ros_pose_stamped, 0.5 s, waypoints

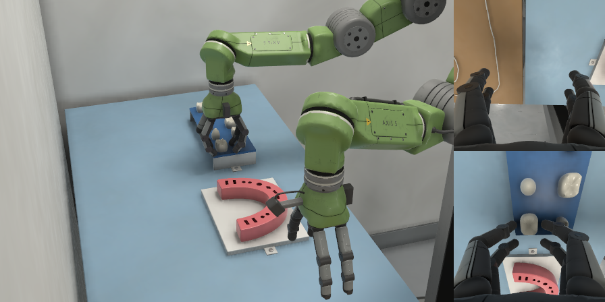R 514 -180 881, 0 1 -100, -99 -14 0, 39, tips 18 -28 147, 18 27 147, -18 27 147, -18 -28 147. L 425 397 988, 0 0 -100, 14 -99 0, 126, tips 18 74 147, 18 -74 147, -18 -74 147, -18 74 147. Base. Camera 666 1193 1677, -10 -86 -51, -99 13 -2
right_pose: {position: {x: 0.5142, y: -0.1803, z: 0.8814}, orientation: {x: -0.754, y: 0.657, z: 0.002, w: 0.002}}
right_gripper: {position: 0.0395}
right_thumb: {thumb_x: 0.0184, thumb_y: -0.0280, thumb_z: 0.1467}
right_index: {index_x: 0.0184, index_y: 0.0275, index_z: 0.1470}
right_middle: {middle_x: -0.0184, middle_y: 0.0275, middle_z: 0.1470}
right_ring: {ring_x: -0.0184, ring_y: -0.0276, ring_z: 0.1468}
left_pose: {position: {x: 0.4255, y: 0.3973, z: 0.9880}, orientation: {x: -0.998, y: -0.070, z: 0.001, w: 0.001}}
left_gripper: {position: 0.1261}
left_thumb: {thumb_x: 0.0184, thumb_y: 0.0740, thumb_z: 0.1466}
left_index: {index_x: 0.0184, index_y: -0.0741, index_z: 0.1465}
left_middle: {middle_x: -0.0184, middle_y: -0.0741, middle_z: 0.1465}
left_ring: {ring_x: -0.0184, ring_y: 0.0741, ring_z: 0.1465}
base: {forward: 0.0000, left: 0.0000, turn_left: 0.000}

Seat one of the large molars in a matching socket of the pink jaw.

right_pose: {position: {x: 0.5131, y: -0.1804, z: 0.8818}, orientation: {x: -0.754, y: 0.657, z: 0.002, w: 0.002}}
right_gripper: {position: 0.0262}
right_thumb: {thumb_x: 0.0184, thumb_y: -0.0195, thumb_z: 0.1467}
right_index: {index_x: 0.0184, index_y: 0.0185, index_z: 0.1470}
right_middle: {middle_x: -0.0184, middle_y: 0.0185, middle_z: 0.1470}
right_ring: {ring_x: -0.0184, ring_y: -0.0186, ring_z: 0.1468}
base: {forward: 0.0000, left: 0.0001, turn_left: 0.000}
